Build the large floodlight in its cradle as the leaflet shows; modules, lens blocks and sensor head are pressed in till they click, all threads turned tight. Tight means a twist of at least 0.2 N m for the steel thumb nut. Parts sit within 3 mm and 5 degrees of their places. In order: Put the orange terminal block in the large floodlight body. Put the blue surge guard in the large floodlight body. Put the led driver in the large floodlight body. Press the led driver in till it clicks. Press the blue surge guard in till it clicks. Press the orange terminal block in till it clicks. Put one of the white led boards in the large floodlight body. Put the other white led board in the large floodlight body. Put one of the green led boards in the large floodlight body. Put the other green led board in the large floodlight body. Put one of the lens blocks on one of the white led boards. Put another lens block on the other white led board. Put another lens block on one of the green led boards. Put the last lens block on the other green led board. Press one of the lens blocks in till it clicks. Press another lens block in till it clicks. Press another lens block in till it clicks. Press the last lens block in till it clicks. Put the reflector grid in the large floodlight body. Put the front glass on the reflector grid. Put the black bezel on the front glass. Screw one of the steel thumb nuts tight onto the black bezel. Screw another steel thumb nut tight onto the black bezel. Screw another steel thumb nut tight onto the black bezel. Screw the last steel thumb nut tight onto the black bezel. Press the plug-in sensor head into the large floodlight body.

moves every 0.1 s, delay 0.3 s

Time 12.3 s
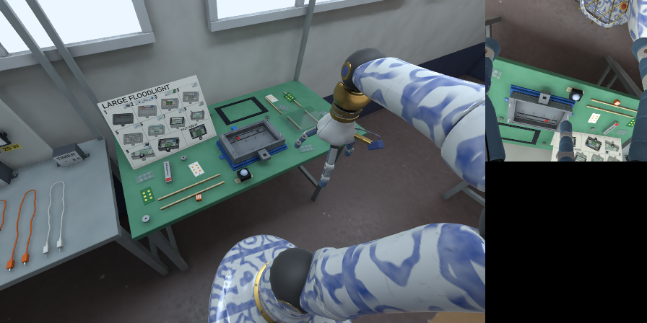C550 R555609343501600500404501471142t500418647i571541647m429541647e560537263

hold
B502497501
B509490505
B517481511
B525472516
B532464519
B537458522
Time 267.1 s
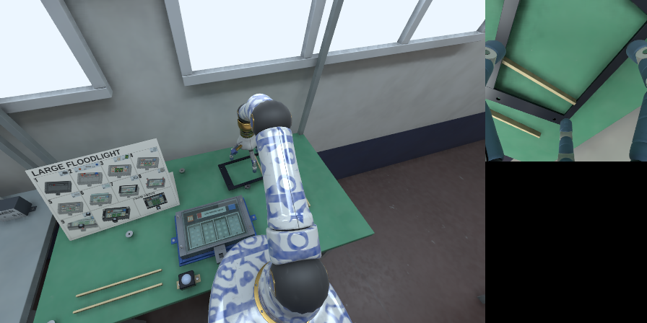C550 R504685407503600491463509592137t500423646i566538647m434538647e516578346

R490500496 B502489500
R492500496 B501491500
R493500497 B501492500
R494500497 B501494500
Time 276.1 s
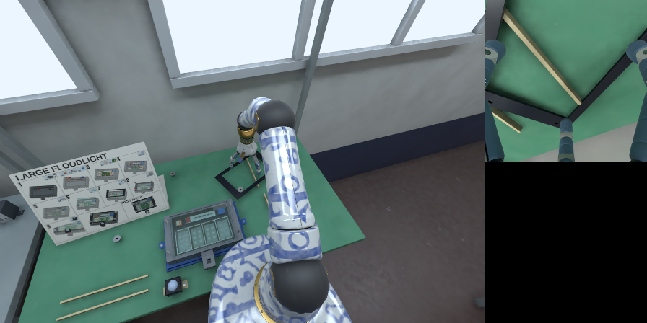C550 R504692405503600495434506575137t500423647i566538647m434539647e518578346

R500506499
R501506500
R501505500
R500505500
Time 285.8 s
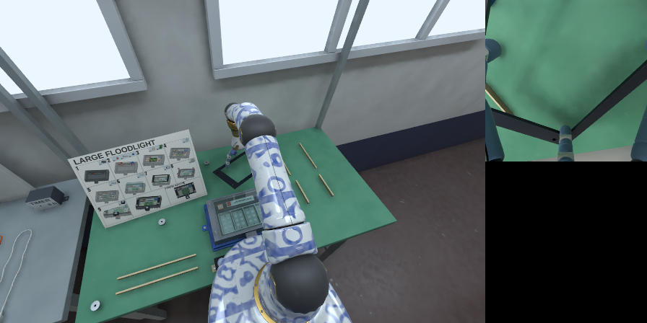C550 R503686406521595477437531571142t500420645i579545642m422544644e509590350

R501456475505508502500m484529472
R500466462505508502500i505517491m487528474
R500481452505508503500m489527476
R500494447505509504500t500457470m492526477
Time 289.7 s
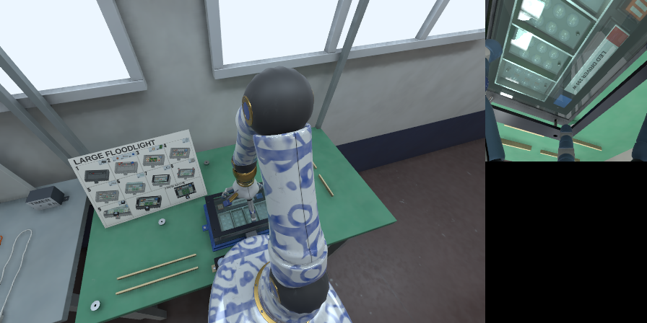C550 R503678347504600502470500595142t500421645i580545640m423545645e512542311

R500503500t500490491i503507495m489503497
R500505500t500516513i495488507m488489503
R500505500t500521515i493483510m492486505
R500505500t500519514m499489506
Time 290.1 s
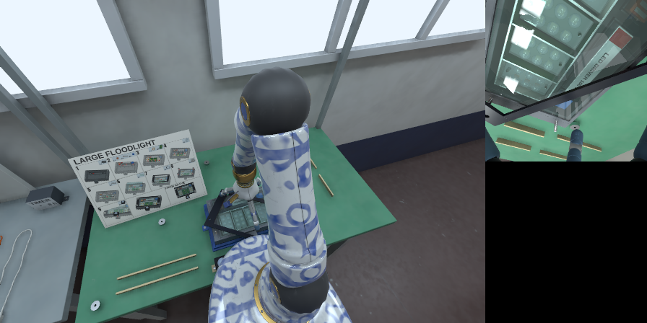C550 R504679346505600502469500595142t500385624i586563631m432561636e511543312

R500504500i497492504m501494503
R500503500
Rt500502501
hold
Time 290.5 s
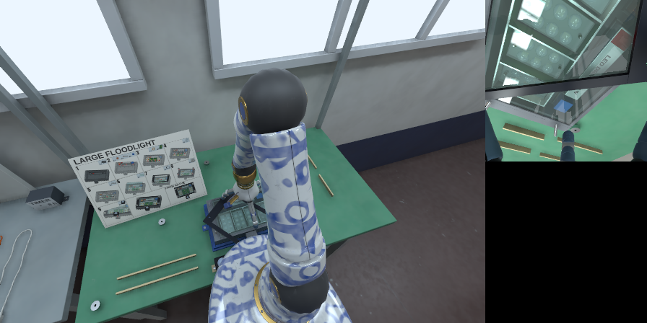C550 R504681346505600502469500595142t500404638i581550639m419549639e510544314

R500500500
hold
Rm500499501
Rt500502501i497498502m502498502
Rt500506503i494497504m505497504
Rt500508505i492495506m507496505
Rt500508504i492496505m507496504
Rt500505503m505497503
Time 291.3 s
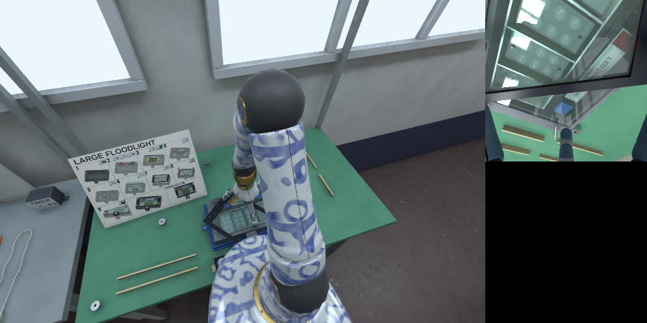C550 R504682346505600502469500595142t500409641i580546640m421546641e510545315

Ri493496504
Ri493495504
Ri492495504
Rt500505500i490494503m505497500
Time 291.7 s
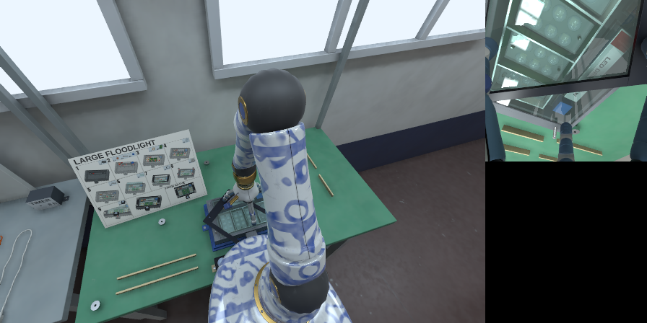C550 R503682347504600502469500595142t500417646i576545643m428542646e510544315

R501499500t500510500i486492503m510494500
R501496500t500511500i486491502m510494500
R501492499t500506500i494496502m501500500
R501484500t500501501i494496503m504498502
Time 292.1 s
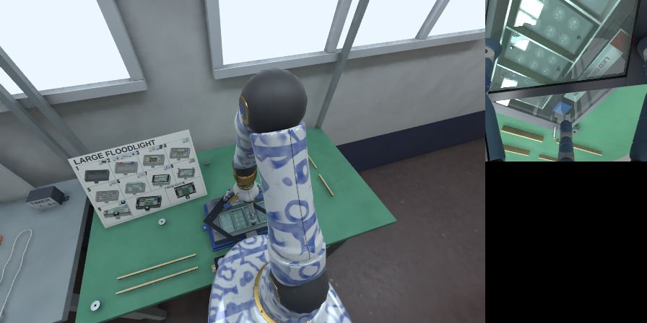C550 R503682347504600502469499595142t500421647i573543645m432539647e511544314

R500474500t500505501i490495502m510494502
R500474500t500496499i500500499m500500499
R500486500t500501499i500500499m500500499
Rt500499499m498501499
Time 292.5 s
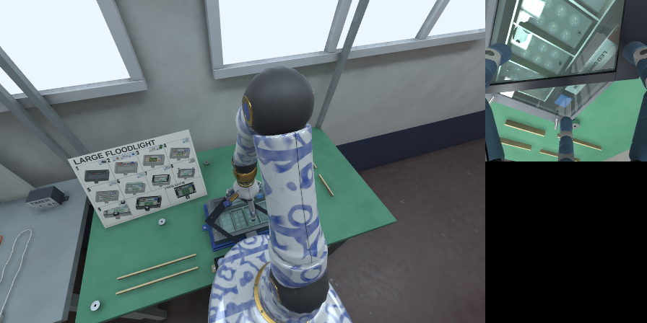C550 R504676346505600502469500595127t500429648i562536648m439536648e512542311

Rt500505501i495497501m506497501
Rt500501500i501501500m499501500
Rt500504500i496498500m503498500
Rt500500499i502501499m497501499
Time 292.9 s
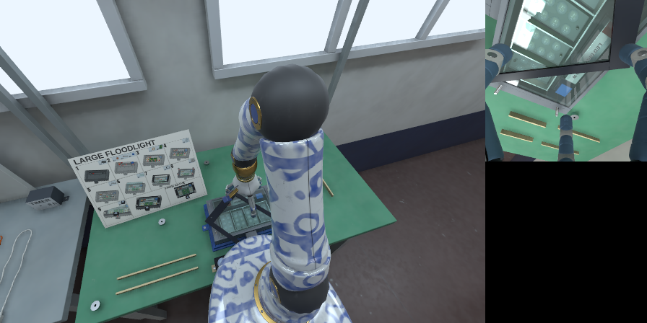C550 R504671347505600502469500595122t500430647i560535647m441534647e514539305

Rt500501500i499499500m501499500 B497500500
Rt500498500i502501499m497501499 B486502500
R500499499t500499500 B471504500
B457506500
B449507501
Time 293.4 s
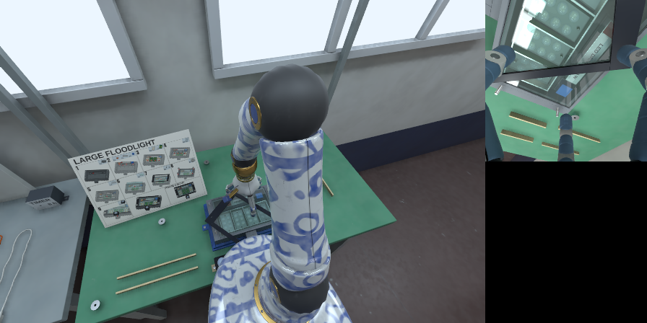C550 R504671346505600502469500595118t500433647i558534647m443533647e514539305

B447507501
B450507500
B459506500
B473504500
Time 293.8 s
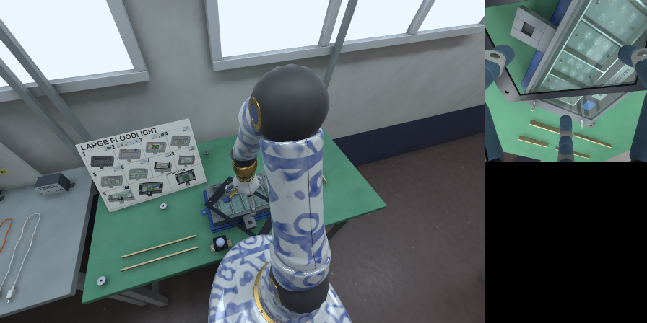C550 R503671347505600502469500595120t500432647i559534647m441534647e513539308

B488501500
hold
hold
hold
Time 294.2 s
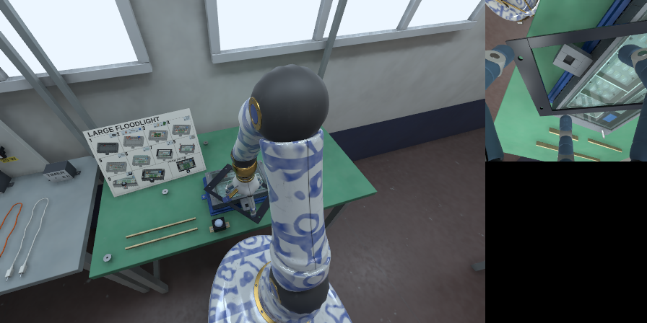C550 R503671347505600502469500595120t500432647i559534647m441534647e514539307

hold
hold
hold
R503500500500499500500t500506500i495497500m505498500
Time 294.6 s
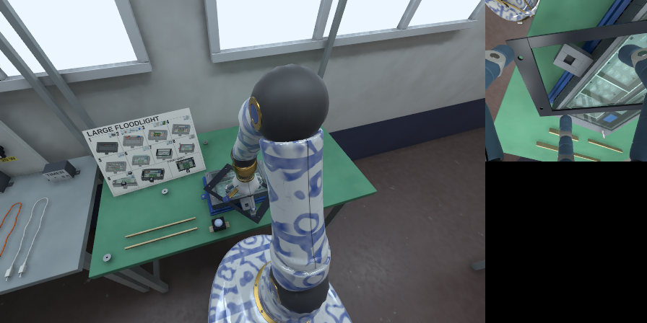C550 R504671347505600502469500595120t500432647i559534647m441534647e514539305

R507501500500497500500t500512500i490494500m510495500
R511501501500494500500t500512500i490494500m511494500
R513501501499491500500i490494500m511494500
R513501501499488501500t500504500i490494500m511494500
R512502501499487501500t500503500i489494500m511494500
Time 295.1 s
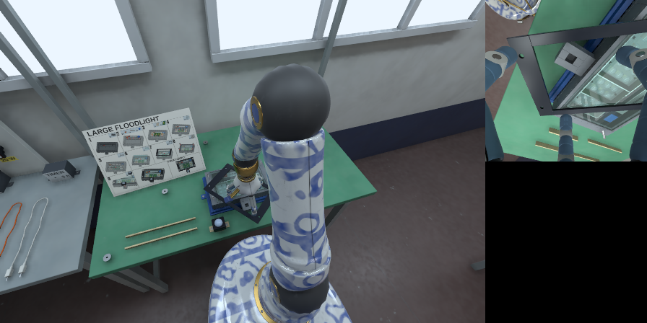C550 R505671347505600502467500595111t500437647i555532647m445532647e515539305

R512502501499487501500t500505500i490494500m510494500
R511502501499487500500t500507500i496498500m504497500
R511502500499487500500t500508500i496498500m504497500
R510502500499487501500t500511500i497498500
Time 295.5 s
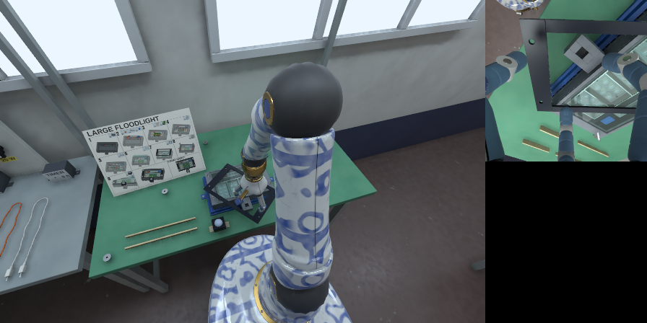C550 R510672347503600501452501588086t500446647i543525647m458524647e519539307

R511502501500487501500t500502499i494497499m506497499
R511503501500487501500t500501500i498499500m502499500
R511505500499487501500t500501500
R510506500499488500500t500506499i496498499m504498499
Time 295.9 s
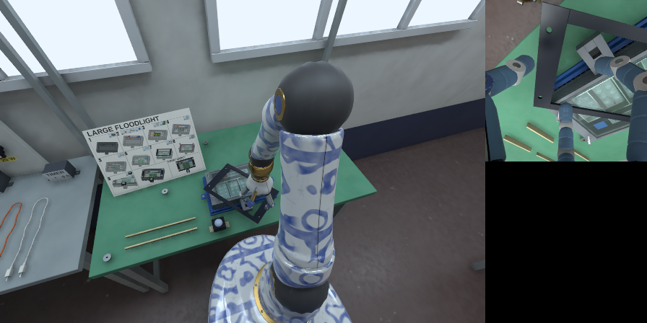C550 R515673347502600500436501577070t500455647i537521647m464521647e523539308

R508506501500490500500t500502500i501500500m499501500
R506507501500492501500t500501500i498499500m501500500
R504507500500495500500t500500501i502501501m497501501
R502506500500498500500t500501500
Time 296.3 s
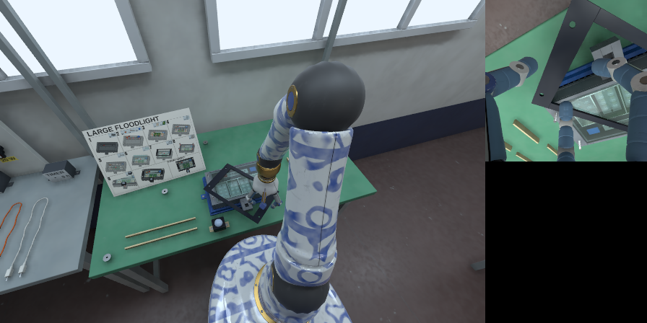C550 R519675348501600500422501563064t500458646i534520646m467519646e527540310

hold
hold
R500500500
hold
